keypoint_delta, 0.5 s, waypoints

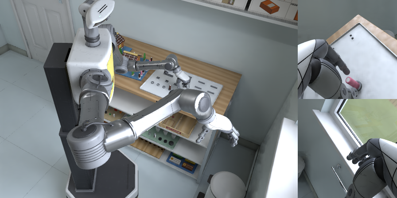R 274 770 604, 0 100 0, 100 0 3, 104, tips 9 -10 133, 25 112 135, 7 113 135, -11 113 131. L 284 1221 1381, 4 100 -3, -87 5 49, 18, tips 15 -27 134, 16 -75 136, 7 -47 80, -11 -43 71. Base. Camera 1265, 3 69 72, 100 -4 0

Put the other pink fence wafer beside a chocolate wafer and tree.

R500500500t500500500 L500500500509499495491501506t501495500i501509499m500500499r500500500 B500500500
